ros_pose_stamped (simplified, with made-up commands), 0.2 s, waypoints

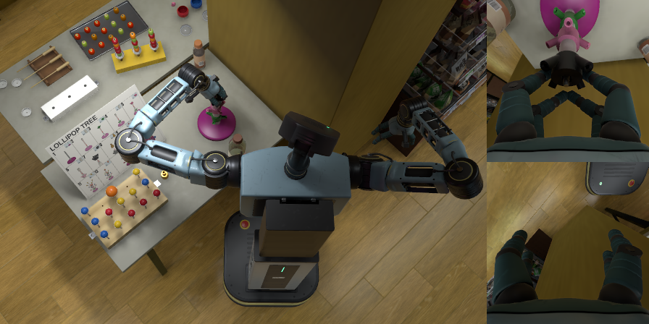R 276 -385 243, 0 0 -100, 0 100 0, 112, tips 19 -66 131, 19 66 131, -19 66 131, -19 -66 131. L 446 239 230, 21 -38 -90, 85 53 -3, 36, tips 18 24 130, 19 -28 131, -19 -6 125, -19 6 125. Base. Camera -493 187 1897, 37 -2 -93, 1 -100 3
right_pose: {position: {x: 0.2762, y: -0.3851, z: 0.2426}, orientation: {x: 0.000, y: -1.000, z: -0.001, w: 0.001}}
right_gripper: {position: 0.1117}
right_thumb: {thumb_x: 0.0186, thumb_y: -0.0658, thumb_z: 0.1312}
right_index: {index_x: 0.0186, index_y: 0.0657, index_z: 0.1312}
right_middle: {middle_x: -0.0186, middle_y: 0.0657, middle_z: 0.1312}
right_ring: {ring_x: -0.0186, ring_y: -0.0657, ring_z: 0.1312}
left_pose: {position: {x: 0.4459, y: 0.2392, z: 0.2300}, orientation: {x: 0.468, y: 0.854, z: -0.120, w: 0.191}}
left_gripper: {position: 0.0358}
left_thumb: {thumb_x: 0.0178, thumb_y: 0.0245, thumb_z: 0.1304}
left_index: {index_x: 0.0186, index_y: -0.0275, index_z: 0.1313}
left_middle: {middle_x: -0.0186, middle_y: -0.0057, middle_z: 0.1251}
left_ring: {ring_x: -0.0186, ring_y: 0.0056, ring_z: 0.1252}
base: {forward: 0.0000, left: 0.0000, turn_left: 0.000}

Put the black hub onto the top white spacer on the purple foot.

right_pose: {position: {x: 0.2761, y: -0.3852, z: 0.2426}, orientation: {x: 0.000, y: -1.000, z: -0.001, w: 0.001}}
left_pose: {position: {x: 0.4460, y: 0.2388, z: 0.2297}, orientation: {x: 0.467, y: 0.855, z: -0.120, w: 0.192}}
left_gripper: {position: 0.0415}
left_thumb: {thumb_x: 0.0178, thumb_y: 0.0285, thumb_z: 0.1303}
left_index: {index_x: 0.0186, index_y: -0.0311, index_z: 0.1313}
left_middle: {middle_x: -0.0186, middle_y: -0.0093, middle_z: 0.1250}
left_ring: {ring_x: -0.0186, ring_y: 0.0091, ring_z: 0.1252}
